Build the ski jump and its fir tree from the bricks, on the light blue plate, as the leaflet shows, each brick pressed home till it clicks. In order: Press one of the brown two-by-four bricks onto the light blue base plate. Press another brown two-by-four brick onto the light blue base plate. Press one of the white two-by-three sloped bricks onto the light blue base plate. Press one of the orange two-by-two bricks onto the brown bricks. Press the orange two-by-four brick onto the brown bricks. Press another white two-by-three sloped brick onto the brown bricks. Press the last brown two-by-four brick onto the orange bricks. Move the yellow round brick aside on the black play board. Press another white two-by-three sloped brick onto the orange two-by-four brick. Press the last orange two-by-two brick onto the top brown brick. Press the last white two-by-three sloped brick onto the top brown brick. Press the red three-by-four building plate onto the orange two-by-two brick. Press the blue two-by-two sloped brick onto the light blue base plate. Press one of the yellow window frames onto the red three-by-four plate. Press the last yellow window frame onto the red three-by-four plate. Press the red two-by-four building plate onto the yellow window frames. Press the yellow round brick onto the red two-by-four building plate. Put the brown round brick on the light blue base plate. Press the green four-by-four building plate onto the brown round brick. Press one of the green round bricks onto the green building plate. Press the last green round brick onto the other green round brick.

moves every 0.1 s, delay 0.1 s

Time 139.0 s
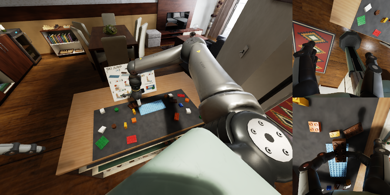C548 R487651367500600500461500592025t500476630i523585642m500518630r477585642e552544349 L407575254500600499584500554126t500576645i523426647m500426647r477426647e389489181 E467548

R511527504i500497501r500497501
R502516500
R500504499i500496502r500496502
Ri500496502r500496502
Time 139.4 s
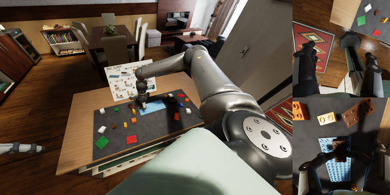C548 R493661368501600500465500594025t500476630i523581644m500518630r477581644e553549349 L407575254500600499584500554126t500576645i523426647m500426647r477426647e390489181 E467548

R501499499500501501500
hold
R500499499500500500500
hold
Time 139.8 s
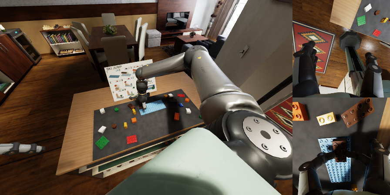C548 R493661369500600500466500594025t500476630i523578645m500518630r477578645e553549349 L407575254500600499584500554126t500576645i523426647m500426647r477426647e390489181 E467548

R500503500499500499500
R500506500497500499500
R500506500
R501504500
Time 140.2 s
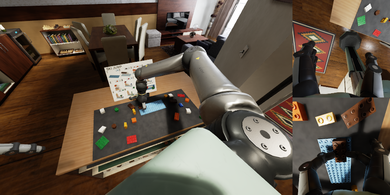C548 R492662369501600497466503594025t500476630i523578645m500518630r477578645e551550349 L407575254500600499584500554126t500576645i523426647m500426647r477426647e390489181 E467548

R502502499
hold
hold
hold
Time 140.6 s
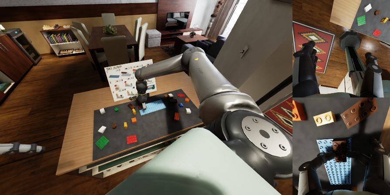C548 R493663369501600497466503594025t500476630i523578645m500518631r477578645e551551349 L407575254500600499584500554126t500576645i523426647m500426647r477426647e390489181 E467548

R502501500
R503501500
hold
hold
R502504499
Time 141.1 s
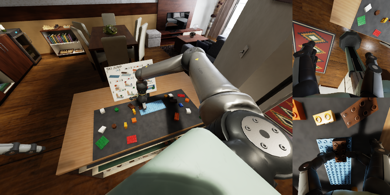C548 R493663369501600497466503594025t500476630i523578645m500518631r477578645e552551349 L407575255500600499584500554126t500576645i523426647m500426647r477426647e390489181 E467548

R502509499
R502512500t500519488m500473484
R502515500t500518489m500472482
hold
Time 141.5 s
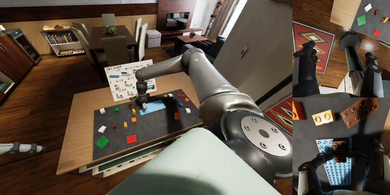C548 R493665370501600498466502594025t500475628i523578645m500518629r477578645e551552350 L407575255500600500584500554126t500576645i523426647m500426647r477426647e389489182 E467548

hold
hold
hold
R503505498
R503501498t500515494m500479489
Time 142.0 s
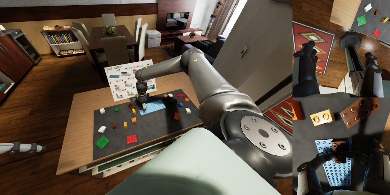C548 R493665370501600497466503594025t500475628i523578645m500518629r477578645e551552349 L407575255500600499584500554126t500576645i523426647m500426647r477426647e390489182 E467548

R502501498t500505498m500492497
R502501498t500500499m500499500
Rt500499499m500501500
Rt500498500
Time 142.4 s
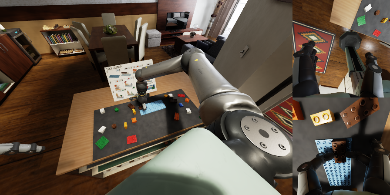C548 R493665369501600497466503594026t500474628i523578645m500518629r477578645e551552349 L407575254500600499584500554126t500576645i523426647m500426647r477426647e390489181 E467548

Rt500498500m500501500
Rt500496500m500503500
Rt500495500i500508496m500509501r500508496
Rt500498501i500514492m500510502r500514492
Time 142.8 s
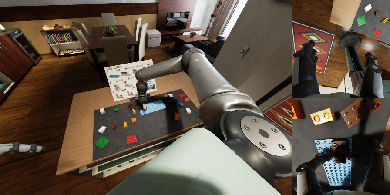C548 R493665369501600497466503594035t500470628i523582644m500523629r477582644e551552349 L407575254500600499584500554126t500576645i523426647m500426647r477426647e390489181 E467548

Rt500500501i500519488m500506501r500519488
Ri500513491r500513491
Ri500511492r500511492
R501497500i500507495m500501500r500507495
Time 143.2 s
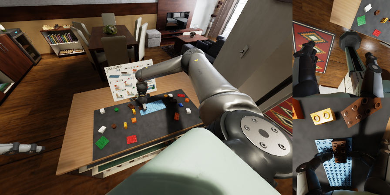C548 R493665369501600497466503594039t500471628i523598633m500527630r477598633e551552349 L407575254500600499584500554126t500576645i523426647m500426647r477426647e390489181 E467548

R501487500500499500500t500498500m500503500
R499477499500496500500
R495472499500486500500i500502498r500502498
R490472499500475500500
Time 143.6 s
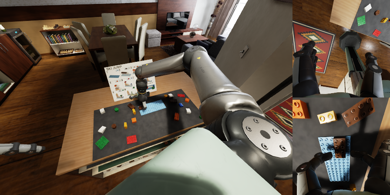C548 R492655369501600497452503588043t500469628i523601631m500530630r477601631e552547349 L407575254500600499584501554126t500576645i523426647m500426647r477426647e390489181 E467548

R486479500500468500500
R486488500500465500500e479485499
R486494500500463500500
R485496500501463501500
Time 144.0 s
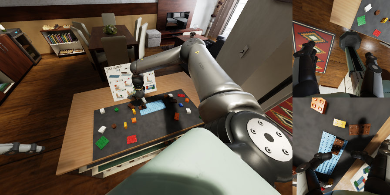C548 R485650370502600498414503550043t500469628i523601631m500530630r477601631e546541348 L407575254500600499584500554126t500576645i523426647m500426647r477426647e390489181 E467548

R486499500501463501500e485502500
R486500501500463501500
R486503500500463501500
R485504500501463501500e484504499
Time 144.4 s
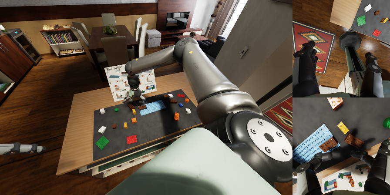C548 R479652370502600498400502503043t500469628i523601631m500530630r477601631e539541348 L407576254500600500584500554126t500576645i523426647m500426647r477426647e389489181 E467548

R486505500501463501500e486506499
R486506500501464501500
R487507500501465501500e484505498
R488506501501468502500e489508499
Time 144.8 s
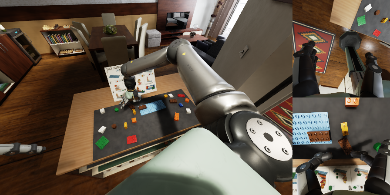C548 R472655371501600500417501445043t500469628i523601631m500530630r477601631e532543347 L407576254500600500584500554126t500576645i523426647m500426647r477426647e390489181 E467548

R491508500500475501500
R494507500500483501500
R497504500501491501500
hold
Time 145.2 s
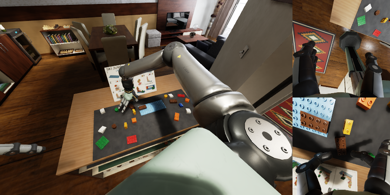C548 R470657371500600500431500428043t500469628i523601631m500530630r477601631e529545347 L407576254500600499584500554126t500576645i523426647m500426647r477426647e390489181 E467548

hold
hold
R500504500500500500500
R500510501500499500500
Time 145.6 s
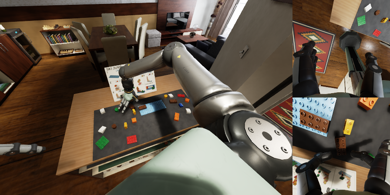C548 R469659371500600500431500428043t500469628i523601631m500530630r477601631e529545347 L407576254500600499584500554126t500576645i523426647m500426647r477426647e390489181 E467548

R500515500
R500517500t500503500i500502498m500499500r500502498e497521501
R501514500t500507500m500495500
R501510500t500510500m500492500
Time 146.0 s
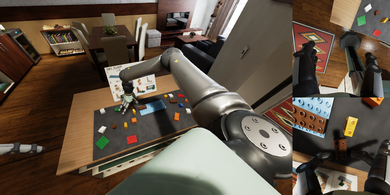C548 R469665371500600500431500427040t500471628i523600631m500529630r477600631e528552347 L407576254500600499584500554126t500576645i523426647m500426647r477426647e390489181 E467548

Rt500511500m500489500
R501501499t500509500m500488500
R501499499t500507500m500495500
Rt500498499i500502498m500494497r500502498
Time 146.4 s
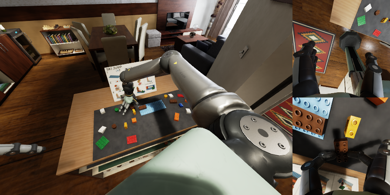C548 R469666372500600500431500427025t500479630i523600631m500522632r477600631e528553347 L407576254500600500584500554126t500576645i523426647m500426647r477426647e390489181 E467548

Rt500505494i500499501m500484490r500499501
Rt500511491i500496503m500475483r500496503
Rt500515491i500494505m500475484r500494505
R501497499t500518490i500493505m500473484r500493505
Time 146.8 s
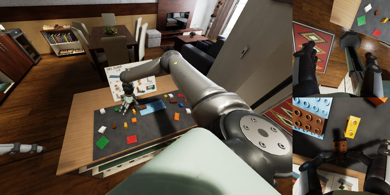C548 R469666371500600500431500427025t500477629i523596635m500519629r477596635e528553347 L407576254500600499584500554126t500576645i523426647m500426647r477426647e390489181 E467548

R501487499i500493505r500493505
R502473500500499500500i500494504r500494504
R508458500500494500500i500494504r500494504
R516450499500488500500
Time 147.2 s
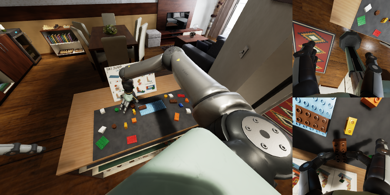C548 R471653371500600500436500423025t500477630i523588640m500519630r477588640e532546347 L407576254500600499584500554126t500576645i523426647m500426647r477426647e390489181 E467548

R531453500500477500500t500519488i500496503r500496503e532463500
R544463501500467500500e542471499
R550479503500463500500i500499500m500474484r500499500e546487499
R551492504500461500500i500503498r500503498e546499498
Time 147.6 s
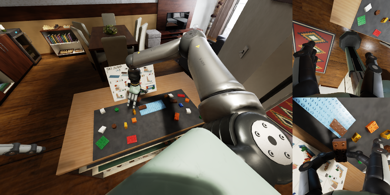C548 R487640373500600500473500404025t500477630i523586642m500519630r477586642e550534347 L407575254500600500584500554126t500576645i523426647m500426647r477426647e390489181 E467548

R551506503501461500500e543507497
R548517502501462500500e540513496
R536532502500471500500e523523499
R524545501500481499500
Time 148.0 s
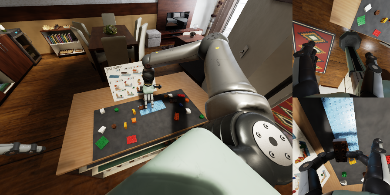C548 R507647374500600500526500403025t500477630i523587641m500519630r477587641e567540346 L407575255500600499584500554126t500576645i523426647m500426647r477426647e389489181 E467548

R511542501501491500500
R503533500
R500516499
hold
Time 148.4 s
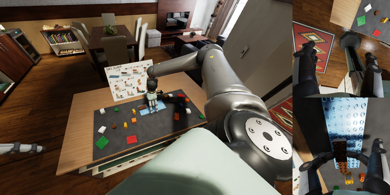C548 R510662374500600500534500406025t500477630i523587641m500519630r477587641e566547346 L407576254500600499584501554126t500576645i523426647m500426647r477426647e390489181 E467548

hold
hold
hold
hold
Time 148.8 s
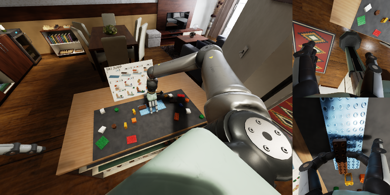C548 R510662374500600500534500406025t500477630i523587641m500519630r477587641e566548347 L407575254500600499584500554126t500576645i523426647m500426647r477426647e389489181 E467548

hold
R499499499
hold
hold
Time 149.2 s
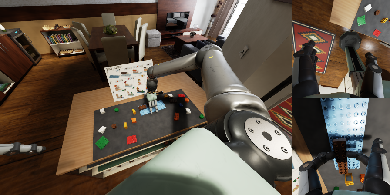C548 R509662374500600500534500406025t500477630i523587641m500519630r477587641e566548347 L407576254500600499584500554126t500576645i523426647m500426647r477426647e389489181 E467548

hold
R499501497501499499500
R497503496502499499500
R497504496501499500500
R498503498
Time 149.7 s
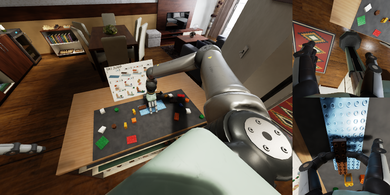C548 R509663373501600502535501406025t500477630i523587641m500519630r477587641e565548347 L407576254500600499584500554126t500576645i523426647m500426647r477426647e389489181 E467548

R499502499
hold
hold
R499501499
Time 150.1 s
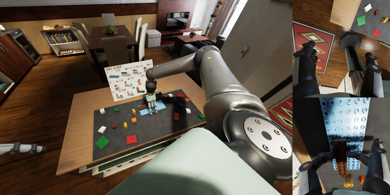C548 R508664373500600502535502406025t500477629i523587641m500519630r477587641e564548347 L407576255500600499584500554126t500576645i523426647m500426647r477426647e389489181 E467548

R498501499t500519487m500474485
hold
R498501499
R499505499
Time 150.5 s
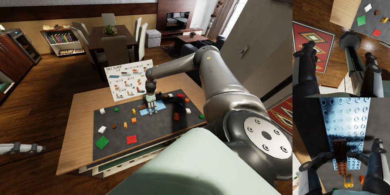C548 R508664373500600502535501406025t500477629i523587641m500520630r477587641e564548347 L407576255500600499584500554126t500576645i523426647m500426647r477426647e389489181 E467548

R499509499
R499513499
R499515499t500517491m500471482
R499513498
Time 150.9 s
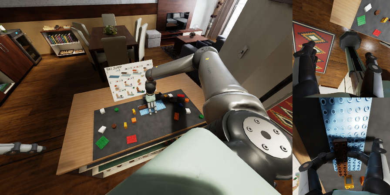C548 R507665374500600502535502406026t500477628i523587641m500521628r477587641e563550348 L407576255500600500584500554126t500576645i523426647m500426647r477426647e389489182 E467548

hold
hold
R500506498t500517492m500472485
R500502498t500513494i500501499m500478490r500501499
R499501498t500505498m500492497r500501500
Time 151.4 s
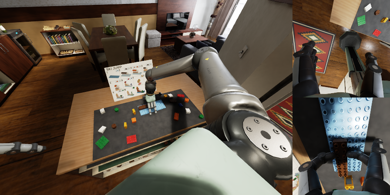C548 R508665374500600502535502406026t500477628i523587642m500520629r477587642e563549348 L407576255500600499584500554126t500576645i523426647m500426647r477426647e389489182 E467548

Rt500500499i500501500m500499500
Rt500499499m500501500r500501499
hold
Rt500498500m500502500r500499501
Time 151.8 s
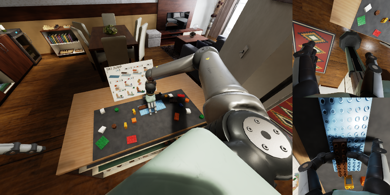C548 R507665373500600502535501406027t500476627i523586642m500520628r477587641e563549347 L407575255500600499584500554126t500576645i523426647m500426647r477426647e389489181 E467548

Rt500496500i500499501m500504500r500498502
Rt500495501i500501500m500505501r500499501
R501499499i500502499m500503501r500503498
Rt500498501i500508495m500502501r500509494
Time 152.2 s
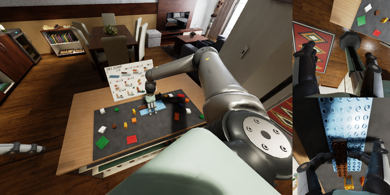C548 R507666373500600502535501406035t500472628i523587641m500525629r477587641e563550347 L407575254500600499584500554126t500576645i523426647m500426647r477426647e389489181 E467548

Ri500506496m500502501r500506496
Rt500500501i500510492r500511492
R500498499t500500501i500506495m500502501r500506495
R498488498t500497501i500505496m500504501
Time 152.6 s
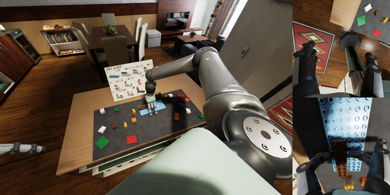C548 R508666373500600502535501406038t500471628i523594637m500526630r477595636e563549347 L407575254500600499584500554126t500576645i523426647m500426647r477426647e389489181 E467548

R494479495500498500500i500505496r500504497
R479477486501493500500i500504497
R463480476500489499500t500499500i500504497r500506495
R453484470500486499500i500504497
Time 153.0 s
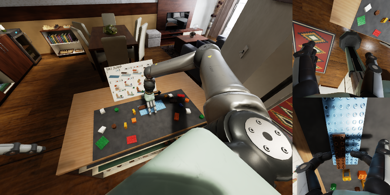C548 R498657367500600502544502410043t500469629i523597634m500530631r477598634e559545348 L407575254500600499584501554126t500576645i523426647m500426647r477426647e389489181 E467548

R448488467500484500500i500504496r500504496
R446492465500483500500i500504496
R447494466500484500500r500504496e449497498
R446495466499484500500r500504496e444498494
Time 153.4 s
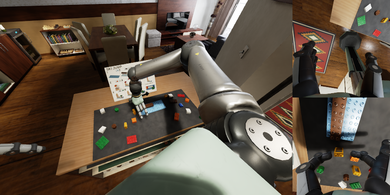C548 R478653355500600502562501422044t500468629i523601630m500530631r477598633e540544348 L407576255500600499584501554126t500576645i523426647m500426647r477426647e390489181 E467548

R446496466499484500500r500507494e443499490
R447499466500484500500
R447500467500483500500r500504496
R446501466500483500500r500501499
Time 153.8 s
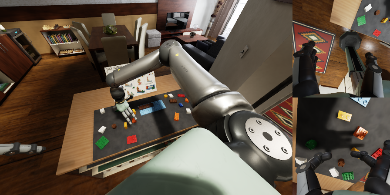C548 R454652340500600501579500439044t500468629i523602629m500530631r477603629e516543343 L407575254500600499584501554126t500576645i523426647m500426647r477426647e390489181 E467548

R447502466500484500500
R450505468500485501500r500503497
R456508472499486501500r500503498
R467511479500489501500
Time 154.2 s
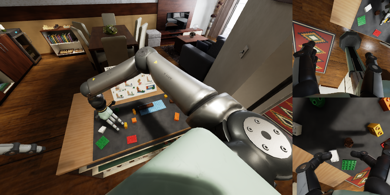C548 R431654327500600500592500460044t500468629i523602629m500530631r477601631e495547331 L407575254500600499584500554126t500576645i523426647m500426647r477426647e390489181 E467548

R479511486500493501500r500501499
R491506494
hold
hold
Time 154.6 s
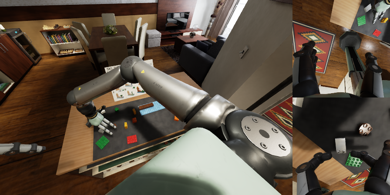C548 R423658321500600500595500468044t500468629i523602629m500530631r477603629e489550327 L408575255500600499584500554126t500576645i523426647m500426647r477426647e390489181 E467548

hold
hold
hold
hold
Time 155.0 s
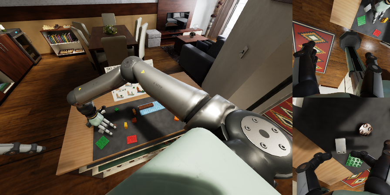C548 R422658321500600500595500468044t500468629i523602629m500530631r477603629e489550327 L408575255500600499584500554126t500576645i523426647m500426647r477426647e390489181 E467548

R502500500
hold
hold
hold
